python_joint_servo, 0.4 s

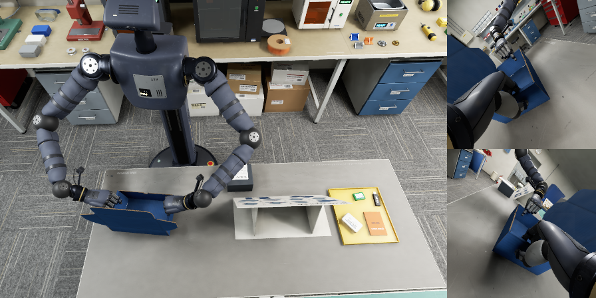R joints 46 47 -67 80 127 -56 -88, 498 -147 59, 1 38 -93, 1 93 38, 3, tips 15 36 123, 16 62 125, 7 45 64, -10 43 57, -21 41 52. L joints 51 41 -73 82 115 -51 -76, 504 99 53, 1 -27 -96, 1 96 -27, 0, tips 16 -36 122, 16 -54 125, 7 -45 63, -10 -42 56, -22 -42 51. Torso joints 749. Base. Camera 934 361 1186, -56 -4 -83, -7 100 0
right.servo_j([0.810, 0.817, -1.174, 1.389, 2.209, -0.969, -1.536])
right.gripper.move(0.003)
right.move_thumb(0.015, 0.036, 0.123)
right.move_index(0.016, 0.062, 0.125)
right.move_middle(0.007, 0.045, 0.064)
right.move_ring(-0.010, 0.043, 0.057)
right.move_little(-0.021, 0.041, 0.052)
left.servo_j([0.896, 0.716, -1.268, 1.428, 2.002, -0.895, -1.321])
left.gripper.move(0.000)
left.move_thumb(0.016, -0.036, 0.122)
left.move_index(0.016, -0.054, 0.125)
left.move_middle(0.007, -0.045, 0.063)
left.move_ring(-0.010, -0.042, 0.056)
left.move_little(-0.022, -0.042, 0.051)
torso.move(0.749)
base.move(0.000, 0.000, 0.000)

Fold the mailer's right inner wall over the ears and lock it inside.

right.servo_j([0.748, 0.789, -1.113, 1.281, 2.376, -1.048, -1.714])
right.gripper.move(0.000)
right.move_thumb(0.019, 0.059, 0.113)
right.move_index(0.021, 0.033, 0.111)
right.move_middle(0.007, 0.046, 0.063)
right.move_ring(-0.010, 0.043, 0.056)
right.move_little(-0.021, 0.042, 0.051)
left.servo_j([0.884, 0.697, -1.273, 1.398, 2.002, -0.894, -1.340])
left.move_thumb(0.018, -0.059, 0.112)
left.move_index(0.022, -0.026, 0.109)
left.move_middle(0.007, -0.044, 0.064)
left.move_ring(-0.010, -0.043, 0.056)
left.move_little(-0.022, -0.042, 0.050)
